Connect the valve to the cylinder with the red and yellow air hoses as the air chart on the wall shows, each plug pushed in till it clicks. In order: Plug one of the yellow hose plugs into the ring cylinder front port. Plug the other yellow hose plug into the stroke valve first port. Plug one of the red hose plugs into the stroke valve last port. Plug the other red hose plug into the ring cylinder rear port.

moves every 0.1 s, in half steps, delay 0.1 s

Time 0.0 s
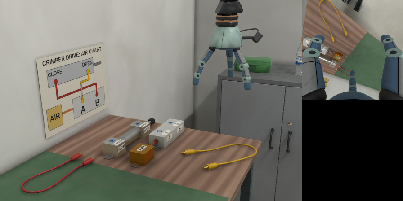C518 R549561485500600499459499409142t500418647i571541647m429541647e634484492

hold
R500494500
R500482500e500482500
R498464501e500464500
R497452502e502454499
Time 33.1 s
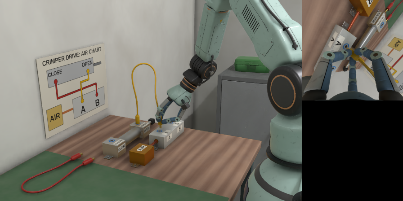C518 R504615549439579502425442531012t500489644i512507645m485508646e556492504

hold
hold
Rt499508496i475494485m529489480
hold
R502502499502500503500
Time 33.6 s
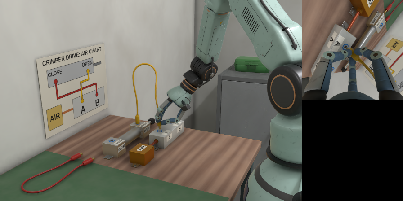C518 R504615549438579501426441531012t500489644i512507645m485508646e556492505

R503504498505500506500
R503506498506500508500t499507497m530489479
R503506498506502508500
R502508499504502505500
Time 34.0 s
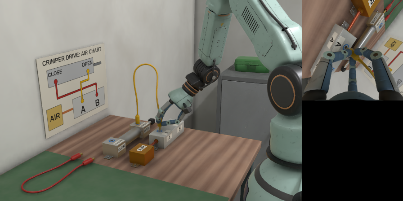C518 R504616549434575505429436529012t500489645i512507645m485508646e556493506

R500508500t499507497i475495485
R501506502t499507497
R500506500t499507497m531489478
R500506500t499506497
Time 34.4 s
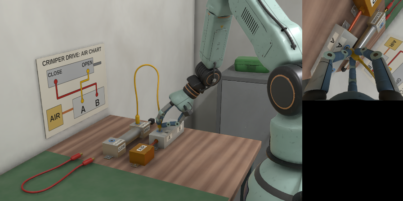C518 R504617549434575506429435528012t500489645i512507645m486508646e556494507

R500506500t499506497
R500506500t499506497
R500506500t499506497
R502506499t499507496i473494483m532488476
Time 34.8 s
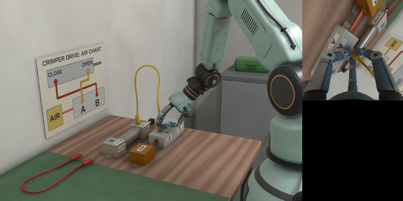C518 R504619549434574506430435528012t500489645i512507645m486508646e556495508

R502508499t499510495i470492480m535486472
R500510500t499512494i468490477m536485470
R500510500t499512493i466489475m535485471
R500500500500500500500t499512493m534485472
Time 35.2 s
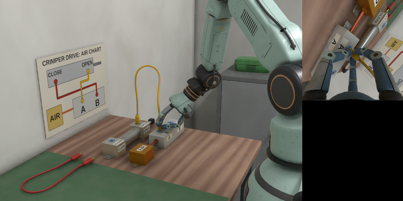C518 R504620549433574506430435528011t500491644i512507645m486509645e556496508

Rt499511493i466490475
Rt499511493m535486472
Rt499511494
Rt499511494
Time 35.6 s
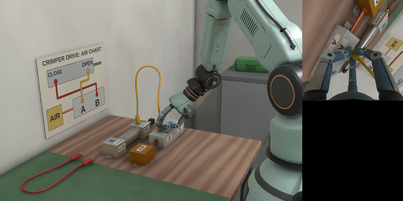C518 R504619549433574506430435528011t500490644i512507645m486508645e556496508

Rt499511494
Rt499511494
R502494499t499511494
R500492497t499511495
R499490496t499511495
R499490496t499508496i468492477m534488474
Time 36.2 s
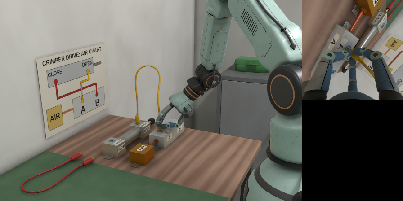C518 R504618549433574506430435528011t500490644i512507645m486508645e556494507

Rt499503498i474495484m529492481
Rt499503498
R500500500t499503498m531490477
Rt499504498m533489475
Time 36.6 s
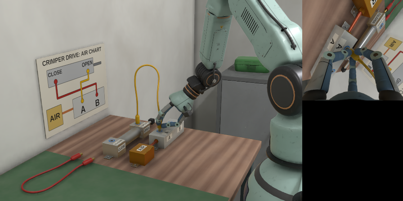C518 R504617549433574506430435528012t500489644i512507645m486508645e556494507

Rt499504498i474495484
R500500503t499504498m532490477
R499500506t499504498
R501502504t499504498
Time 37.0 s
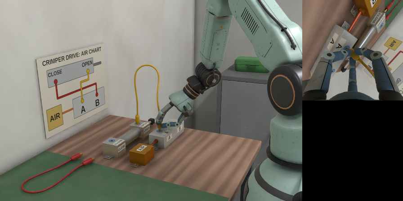C518 R504617549433574506430435528012t500489644i512507645m486508645e556494507

R501504502t499504499
R500506500t499504499
R500506500t499504499
R500506500t499504498
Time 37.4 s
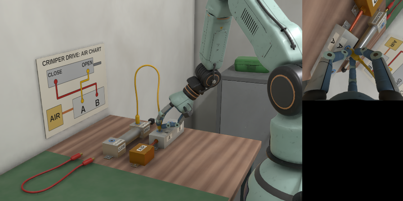C518 R504618549433574506430435528012t500489645i512507645m486508645e556495508

R500508500t499504498
R499510498t499506497i471493481m534488474
R499510498t499508496i468491478m536486471
Rt499511494i466489474m537485469
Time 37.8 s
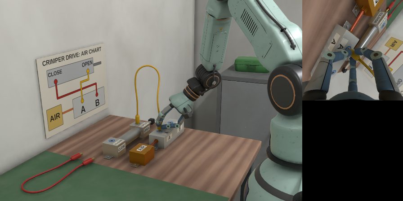C518 R504619549433574506430435528011t500490644i513507645m486509645e556496508

Rt499510494m535486471
Rt499510495m535486472
Rt499509496i466490475
Rt499509496
R499508498t499509495
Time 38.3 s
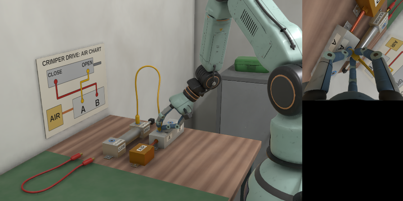C518 R504620549433574506430435528011t500490644i512507645m486509645e556496508

R499512498t499509495
R497514500t499509495m536486471
R497516500t499508496
R497516500t499507496i466491475
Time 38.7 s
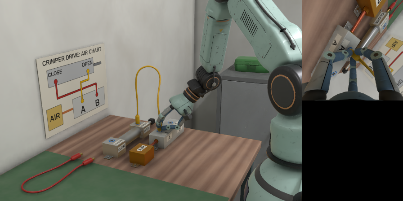C518 R504621549433574506430434528011t500491643i512508645m486510645e556497509

Rt499507497i466491476
Rt499506497m535485471
Rt499506498
Rt500518488i471482477m529480477
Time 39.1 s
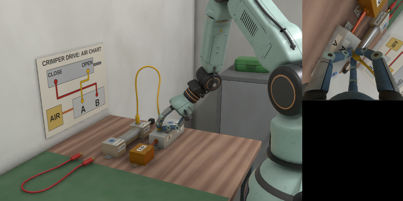C518 R504621549433574506430434528011t500492643i512508645m486511645e556497509

R497514500
R497518500
R496518501i471484478m530481477
R494518499t500516489m529480477
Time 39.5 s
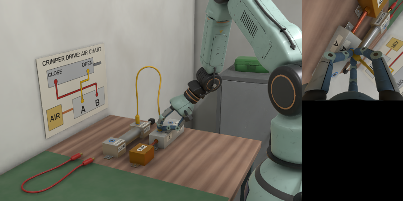C518 R504622549433574506430434528009t500493642i513505644m487511645e555498510

hold
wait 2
R497508500
R497504500
R496500498
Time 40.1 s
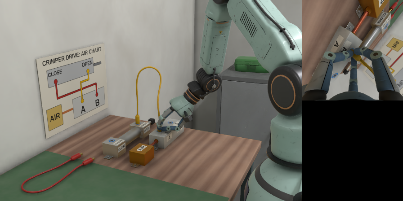C518 R504622549433574506430435528009t500493642i513505644m487512645e555497510

R496496498
Ri471488479m528479477
hold
hold
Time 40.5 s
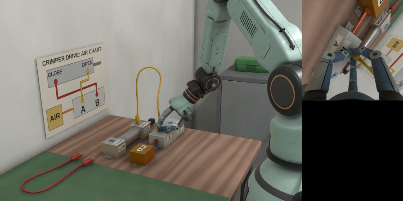C518 R504622549434575506429435528009t500492643i512503644m486509645e555497509

R499496498
Ri471490480
R499496498
hold
hold
R500500500500500500500
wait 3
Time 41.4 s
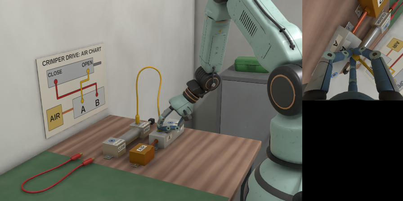C518 R504622549434575506429435528009t500492643i512503644m486509645e555497509

Rt500511493i482493489m519488488
Rt500502499i496499499m504498499
R502496499t500498500i501501500m499501500
R503490498t500496500i503502500m497502500
R509486495500498500500
R522486493499496496500m499501499
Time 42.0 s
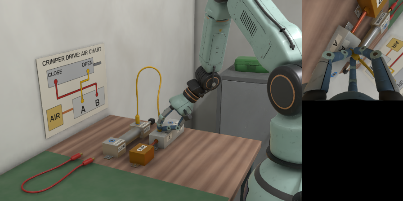C518 R505620549434575506429435528015t500488643i514504645m483511646e556495508

R537490486499494488500
R550490474497490480500t500498501i502502500
R550490456494482469500t500495502i503504501m500500501
R532488440493474462500t500493503i503504501m499500501
